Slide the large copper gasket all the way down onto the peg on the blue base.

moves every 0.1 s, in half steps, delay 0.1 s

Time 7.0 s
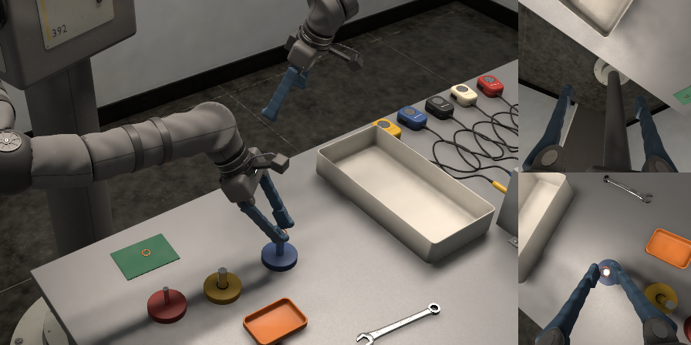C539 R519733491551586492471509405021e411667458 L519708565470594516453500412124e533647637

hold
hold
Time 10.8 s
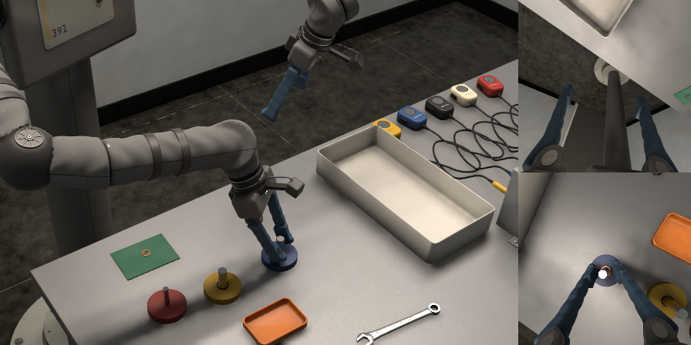C539 R518743491537593496469508405031e418668463 L519708565470594516453500412124e533647637

R482398501502500514500
R473392503504500522500
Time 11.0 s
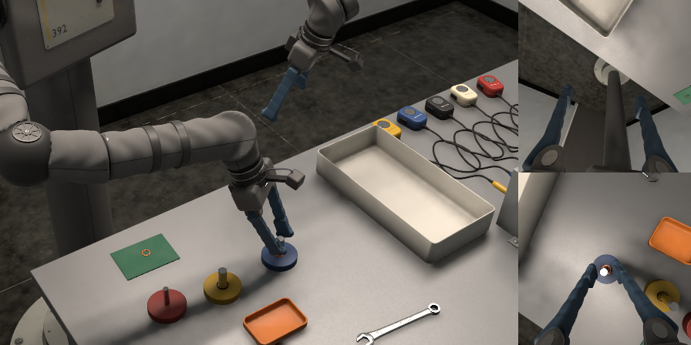C539 R517737491536593495469507405031e418665462 L519708565470594516453500412124e533647637

R466404505504500525500
R465426507502500524500
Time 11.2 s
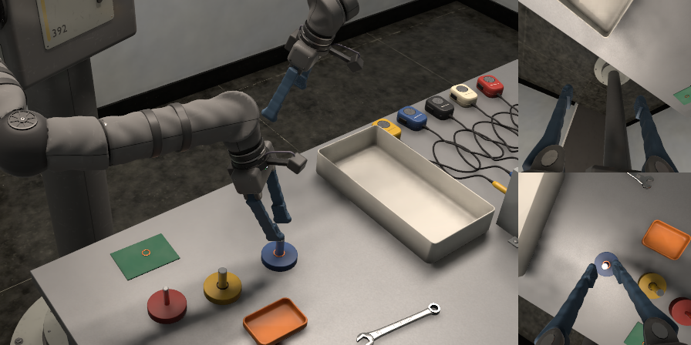C539 R515728491531595496469506405031e418658461 L519708565470594516453500412124e533647637

R469446505502500521500
R480470503
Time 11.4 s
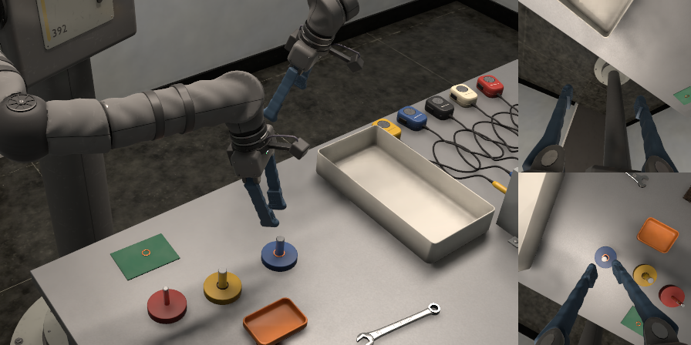C539 R512720492525597497468505405031e420652461 L519708565470594516453500412124e533647637

R492486501
hold
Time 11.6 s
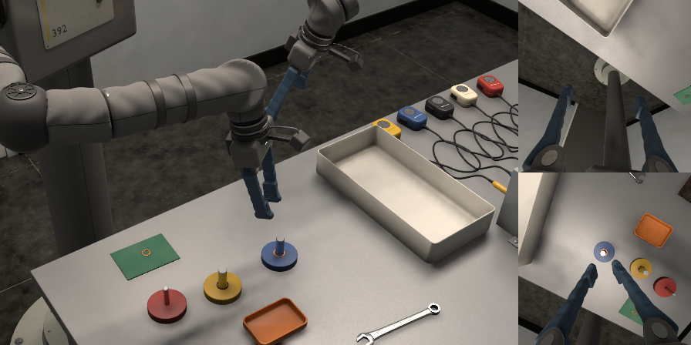C539 R510717492520598497468504405031e420648461 L519708565470594516453500412124e533647637

hold
hold
